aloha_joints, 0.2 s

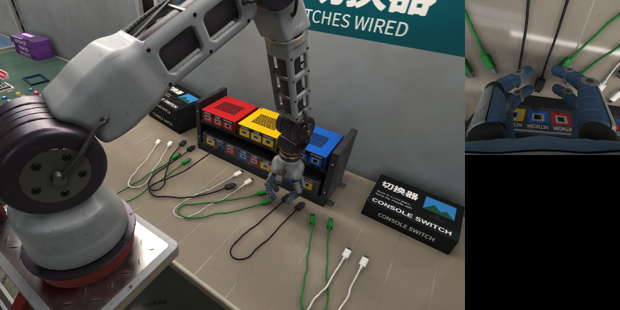R joints 16 57 104 1 19 -117, 696 -144 849, 0 1 -100, -18 98 1, 28, tips 19 -22 147, 18 22 147, -18 25 147, -18 -25 146. Torso joints 564. Base. Camera 66 -386 1481, 66 46 -59, 58 -81 2
[0.274, 0.993, 1.822, 0.022, 0.324, -2.044, 0.22, 0.019, -0.022, 0.147, 0.018, 0.022, 0.147, -0.018, 0.025, 0.147, -0.018, -0.025, 0.146, 0.564, 0.000, 0.000, 0.000]

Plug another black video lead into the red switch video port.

[0.275, 1.025, 1.784, 0.001, 0.331, -2.038, 0.22, 0.019, -0.022, 0.146, 0.018, 0.022, 0.146, -0.018, 0.025, 0.147, -0.018, -0.024, 0.146, 0.564, 0.000, 0.000, 0.000]
